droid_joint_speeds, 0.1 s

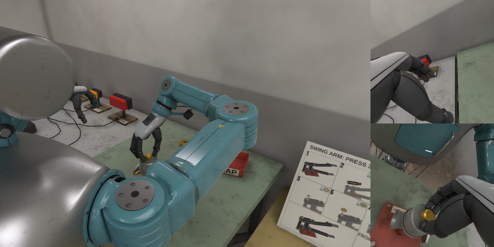R joints 107 26 -95 82 133 -85 -86, 457 -76 977, 1 0 -100, -76 65 -1, 23, tips 16 28 124, 22 65 125, 4 66 125. L joints 58 31 -21 121 35 -101 49, 558 201 1040, 21 -24 -95, -98 -12 -18, 76, tips 15 -1 125, 21 -92 125, 4 -92 125. Torso joints 247. Base. Camera -172 -392 1460, 84 26 -47, 30 -95 1

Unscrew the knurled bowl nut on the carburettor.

[0.47, 0.67, -0.51, 1.11, -0.37, 1.59, 2.03, 0.70, 0.000, 0.000, 0.000, 0.000, 0.000, 0.000, 0.000, 0.000, 0.000, 0.03, -0.01, 0.00, 0.02, 0.00, -0.03, 0.01, 0.21, 0.000, 0.000, 0.000, 0.000, 0.000, 0.000, 0.000, 0.000, 0.000, -0.006, 0.000, 0.000, 0.00]
